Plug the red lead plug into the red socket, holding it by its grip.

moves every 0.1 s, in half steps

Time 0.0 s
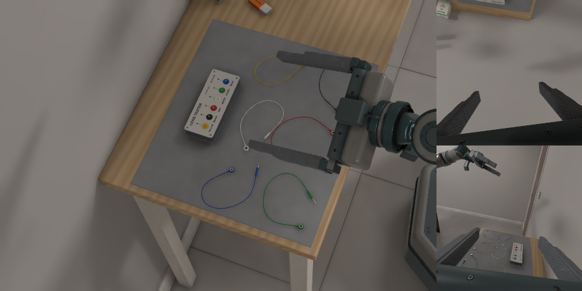C563 R497765517474523406404500527128e586795575 L489730387415530543466531411128e597722291

R503498501 L503498501
L504508500501502506500
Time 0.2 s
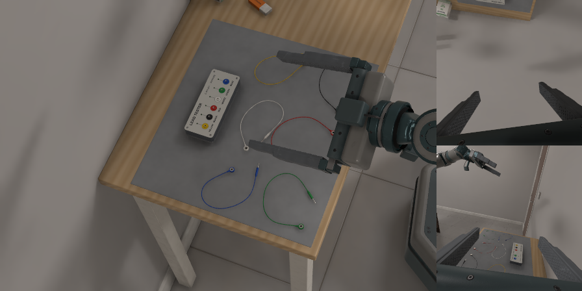C563 R497765517474523406404500527128e586795575 L489730387415530543466531411128e597722291

L508524497504506514500
L509550499504510526500
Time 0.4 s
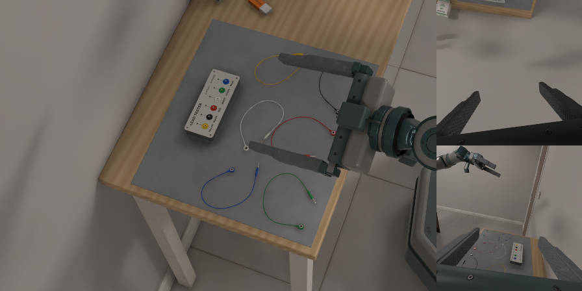C563 R497765517474523406404500527128e586795575 L489732387415528544464530412128e597727289

L510570501503514536495
L510586508498518543500
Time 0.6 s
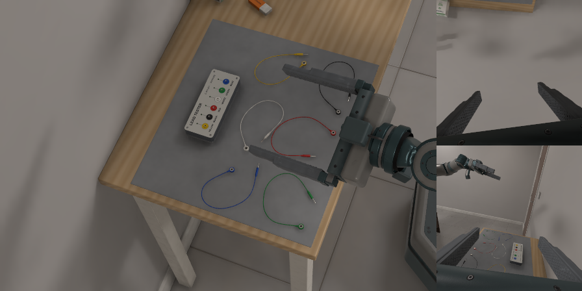C563 R497765517474523406404500527128e586795575 L490739387414517549456526414123e596741287

L509592518495522545495
L509590530492526545500
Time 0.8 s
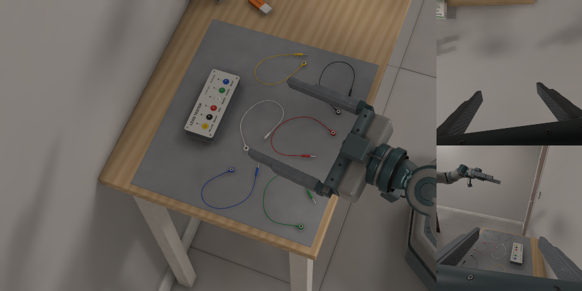C563 R497765517474524406404500527128e586795575 L490747388416506554448519417118e596760287

L510588539489530542494
L511584548487532541500
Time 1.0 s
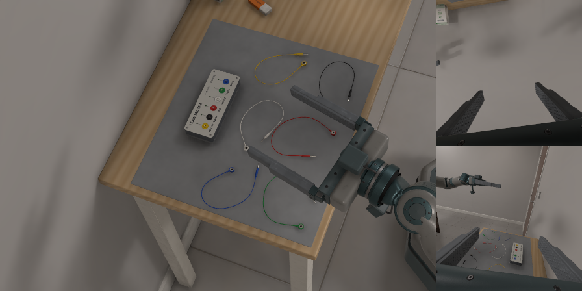C563 R497765517474524406404500527128e586795575 L490754392421498561439509421112e598772288

L511582552487536536494
L513578555486538534500
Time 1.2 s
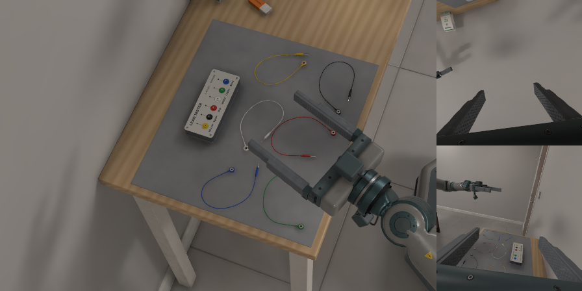C563 R497765517474524406404500527128e586795575 L491761396428493569431499428106e598778289

L513574555487540532494
L516570556486542530500
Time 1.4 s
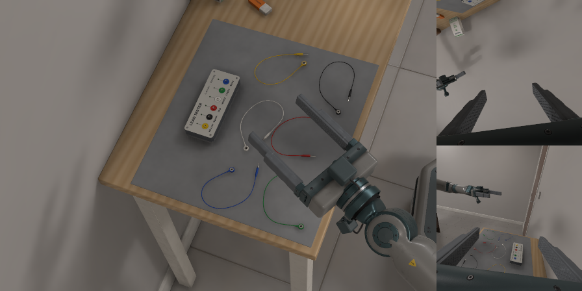C563 R497765517474524406404500527128e586795575 L492768401437489577424489436100e597780290

L516568556486542527493
L519564554485544526500
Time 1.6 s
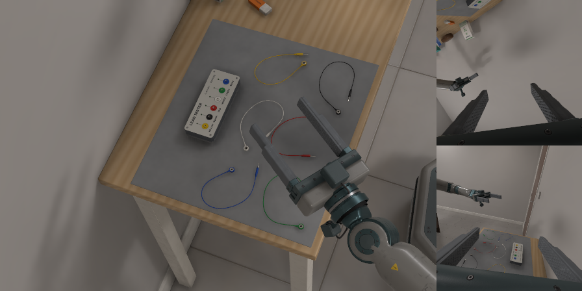C563 R497765517474524406404500527128e586795575 L493774406448488585418480447093e593780292

L521562553485544526494
L522560550484546524500
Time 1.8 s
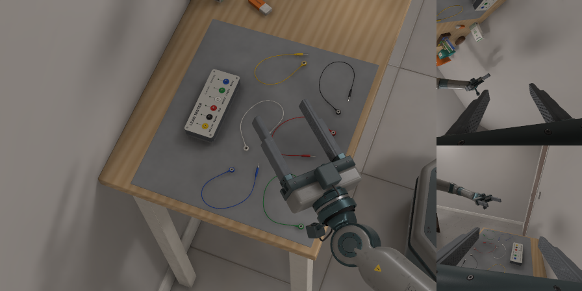C563 R497765517474524406404500527128e586795575 L494779410460488591413472458087e588781294

L522560547485546521494
L524558546485546521500
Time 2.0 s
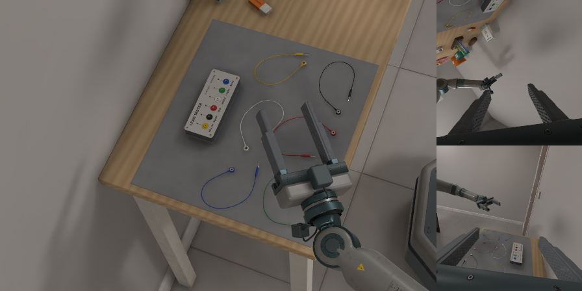C563 R497765517474524406404500527128e586795575 L495783413470489595411467468081e582783297

L525556544484546519494
L524554539484548519500e424526556
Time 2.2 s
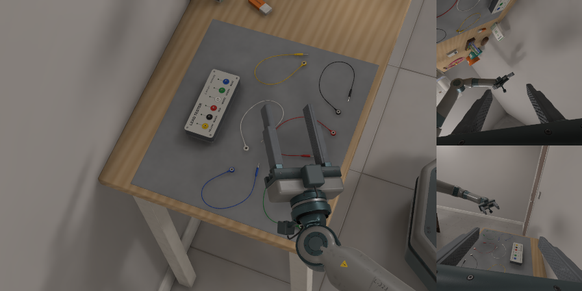C563 R497765517474524406404500527128e586795575 L497789417487492599410459485075e577786301

L524552535484548519494e423524562
L523552533484548519500e422518564
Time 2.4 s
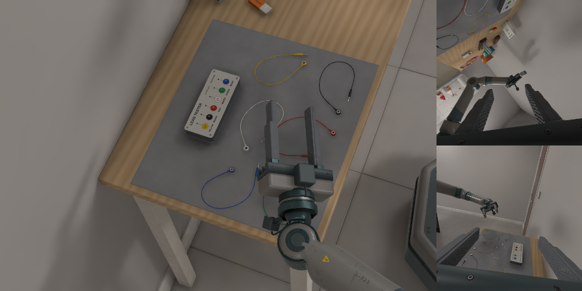C563 R497765517474524406404500527128e586795575 L499793420502496600412453500069e571788305

L523550530483546518494e423518569
L523548526482546516500e423516573
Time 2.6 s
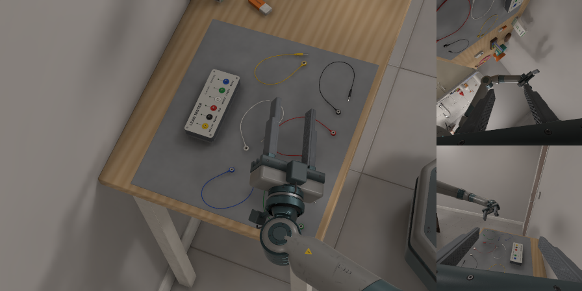C563 R497765517474524406404500527128e586795575 L501798423515501599415449514063e565789311

L521548522482548516494e423510578
L520548518481548514500
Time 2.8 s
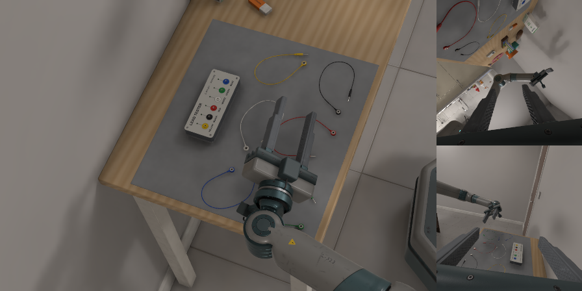C563 R497765517474523406404500527128e587795575 L502802424529507595420447528057e559791316

L519546516481548514494
L519544512479546515500
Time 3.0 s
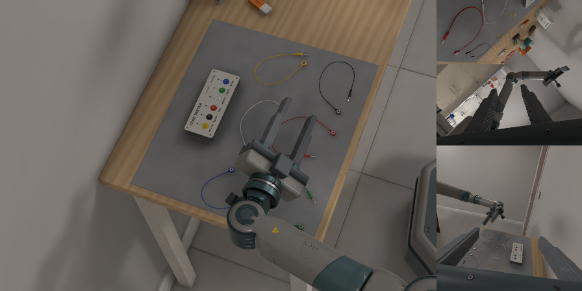C563 R497765517474523406404500527128e587795575 L504806425541514590427445542051e553791323

L517544508478546514494
L515544505475546513500
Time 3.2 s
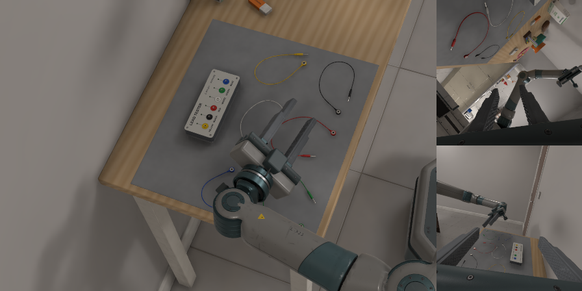C563 R497765517474523406404500527128e587795575 L505809426549519585434445551045e547790329

L514544503475546513494
L512544500472546512500
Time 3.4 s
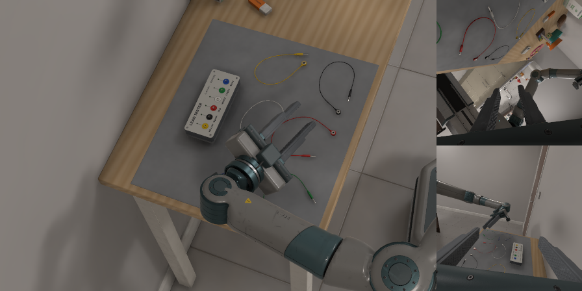C563 R497765517474523406404500527128e587795575 L506814426562528573446448566039e542789337

L510544496472544512495
L506542494470542512500
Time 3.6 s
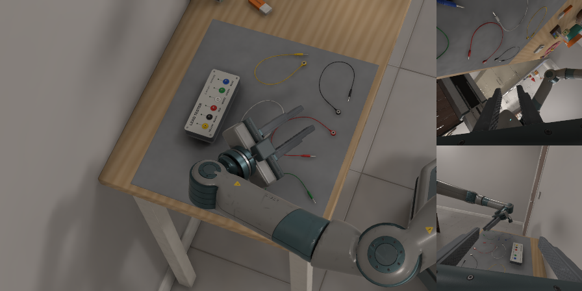C563 R497765517474523406404500527128e587795575 L506818426569536562456452576034e537787344

L505540492470542512500
L504538491468542513500e451458596
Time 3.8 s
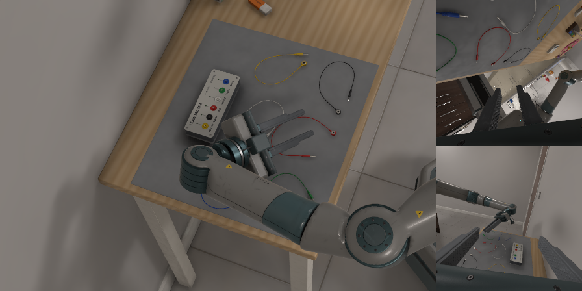C563 R497765517474523406404500527128e587795575 L506822425575543550467458585034e533785351

L503538489465540512500e453450595
L499538487463538513500e458440592
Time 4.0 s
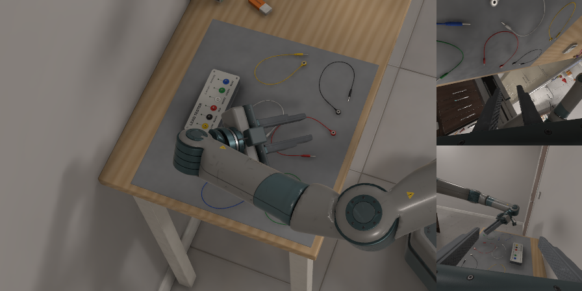C563 R497765517474523406404500527128e587795575 L506824425578548540476463590034e529781358

L496536486462536514500e462434591
L494536483462534514500e466434594
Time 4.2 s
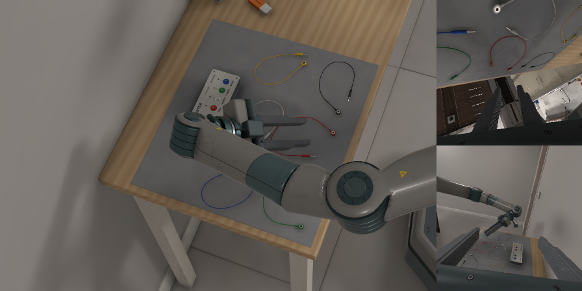C563 R497765517474523406404500527128e587795575 L506828423580556523490475596034e526776365

L493534481459532514500e473440597
L491534482462528514500e478460594
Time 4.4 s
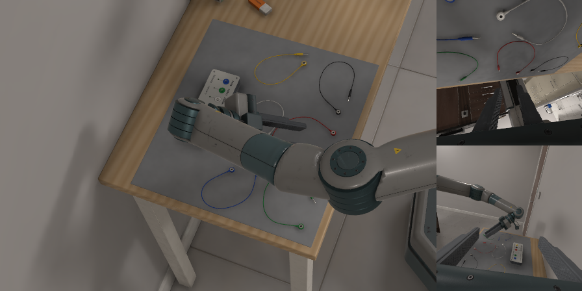C563 R497765517474523406404500527128e587795575 L505831422580559512497483599034e524770372

L492536486468524513500e489482582
L497538492477516509500e495502564
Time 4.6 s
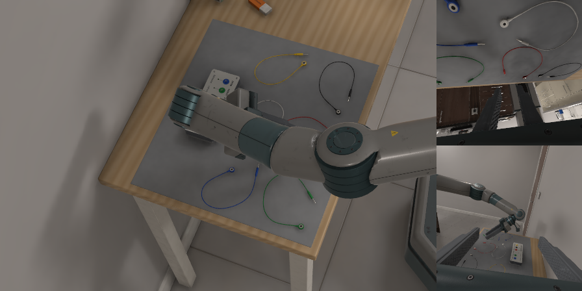C563 R497765517474523406404500527128e587795575 L504835421578563498506496600034e523768378

L502536496
L503526498
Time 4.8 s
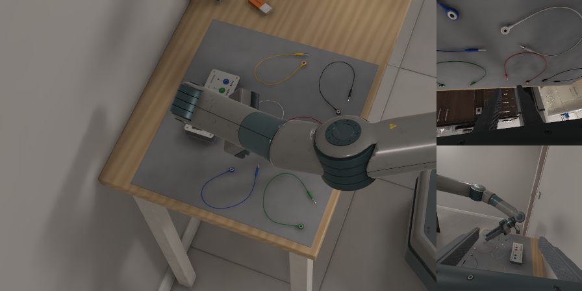C563 R497765518474523406404500527128e587795575 L504838421577564494509499600034e522768382

L503514498497502502500
hold
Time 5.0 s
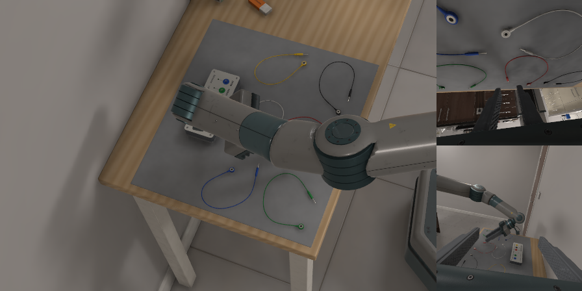C563 R497765517474523406404500527128e587795575 L504839421577564493509500600034e522769383

hold
hold
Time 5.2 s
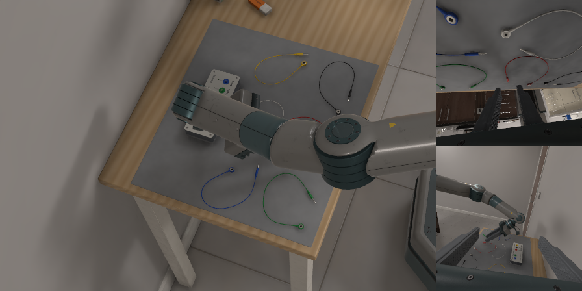C563 R497765517474523406404500527128e587795575 L504839421576564493509500600034e522769383

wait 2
L506498499
hold
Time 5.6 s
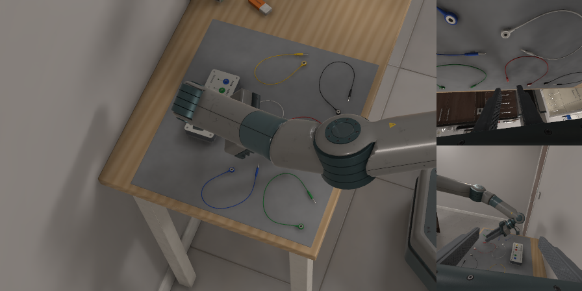C563 R497765517474523406404500527128e587795575 L504839421576564493509500600034e522769383

L506496499
hold
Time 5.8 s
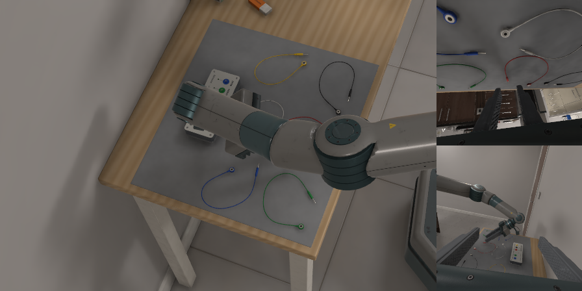C563 R497765517474523406404500527128e587795575 L504839421576564493509500600034e522769383

hold
L503498498
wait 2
L505502497
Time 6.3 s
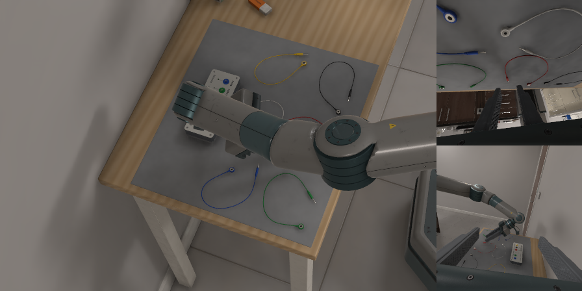C563 R497765517474523406404500527128e587795575 L504839421576564493509500600034e522769382

L505506497500500500494
L507510496
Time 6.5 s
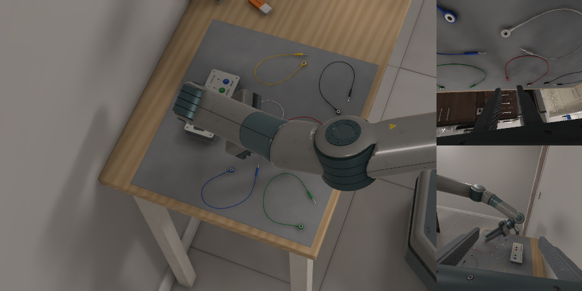C563 R497765517474523406404500527128e587795575 L504839420576564493509500600034e522769382

L507510496500498500492
L507510496
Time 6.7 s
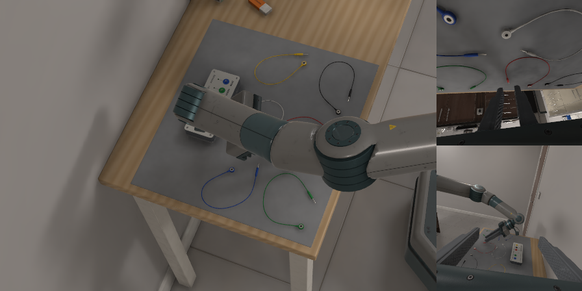C563 R497765517474523406404500527128e587795575 L505840420576564493509500600024e523770382

L507510496500500500496
L507510496
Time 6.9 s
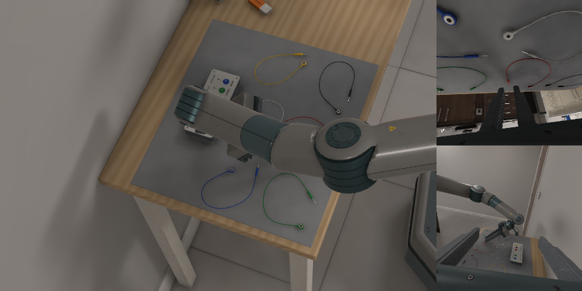C563 R497765517474523406404500527128e587795575 L505841420576564493508500600020e523770382

L508510497500500500497
L508510497
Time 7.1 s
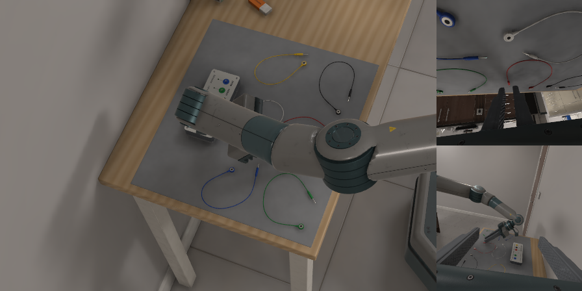C563 R497765517474523406404500527128e587795575 L505842420577564493509500600017e523771382

L508510497
L508510497
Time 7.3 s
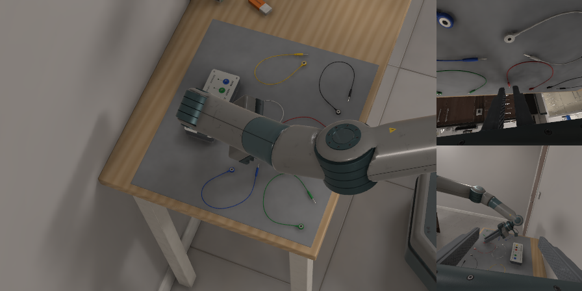C563 R497765517474523406404500527128e587795575 L506844420577564493509500600017e523771382

L508510497
L507510500
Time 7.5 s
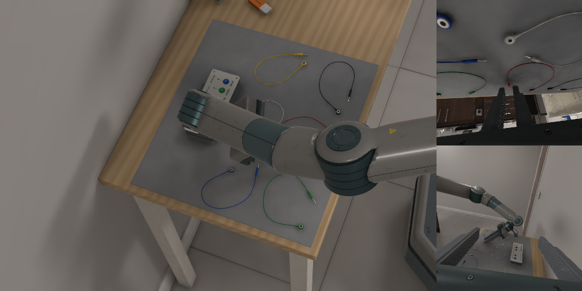C563 R497765517474523406404500527128e587795575 L506845420577564493509500600017e523772381

L507508500
L507506500
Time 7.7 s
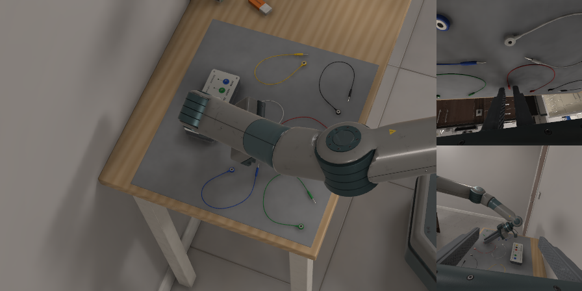C563 R497765517474523406404500527128e587795575 L507845420577564493509500600017e523773381

L508506497
L508506497
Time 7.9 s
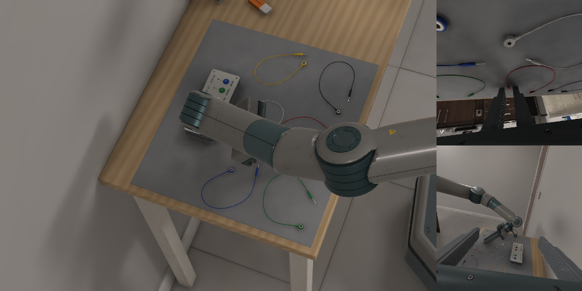C563 R497765517474523406404500527128e587795575 L507846420577564493509500600017e523773381

L508506497
L503498498
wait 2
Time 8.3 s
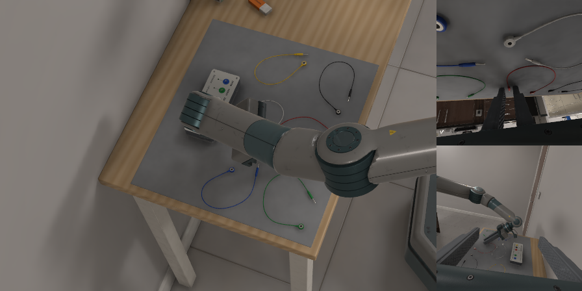C563 R497765517474523406404500527128e587795575 L507846420577564493508500600017e523773381

hold
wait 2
L503498498500500500483
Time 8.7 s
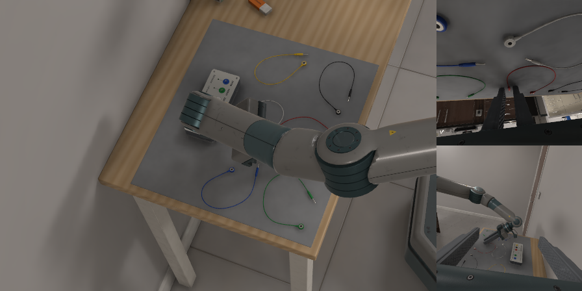C563 R497765517474523406404500527128e587795575 L507846420577564493508500600017e523773381

hold
hold
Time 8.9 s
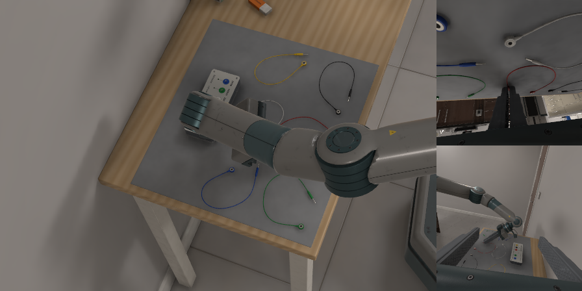C563 R497765517474523406404500527128e587795575 L507846420577564493508500600004e523773381

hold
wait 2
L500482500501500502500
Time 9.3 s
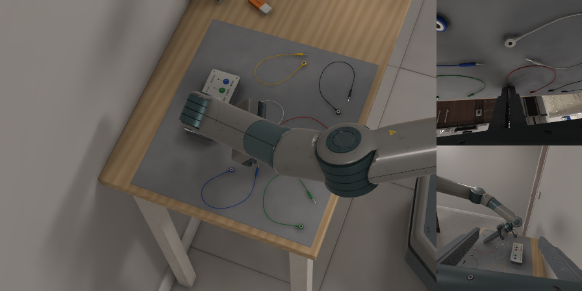C563 R497765517474523406404500527128e587795575 L507846420577564493508500600004e523773381

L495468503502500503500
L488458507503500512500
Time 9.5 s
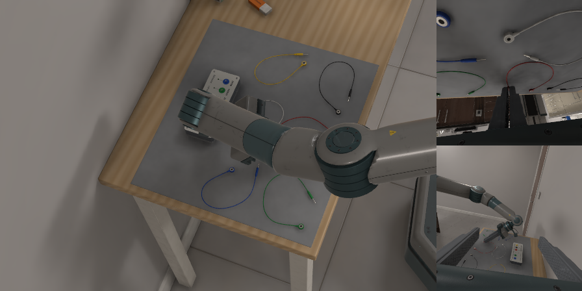C563 R497765517474523406404500527128e587795575 L506843420576565494508500600004e523772380

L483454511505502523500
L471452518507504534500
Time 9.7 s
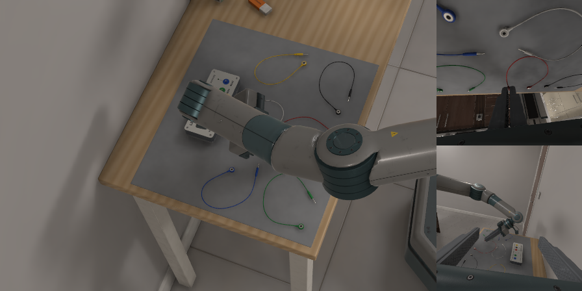C563 R497765517474523406404500527128e587795575 L504840421571570494509500600005e523768378

L460450522511506540500
L448450530511506545500
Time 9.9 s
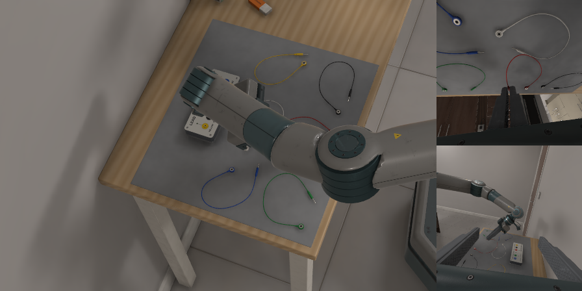C563 R497765517474523406404500527128e587795575 L501836423562578495511498599005e522762374

L439452535512506546500
L433456539511504548500
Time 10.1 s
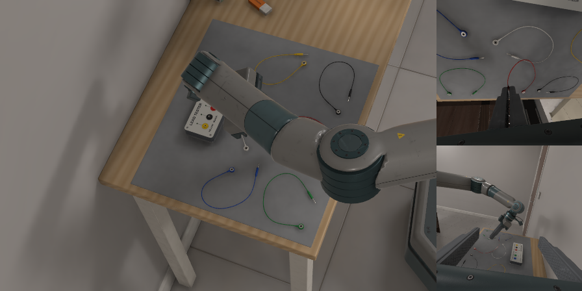C563 R497765517474523406404500527128e587795575 L495832426551586496514496599004e522757372

L429460541511506548500
L427464542511506548500e499456503
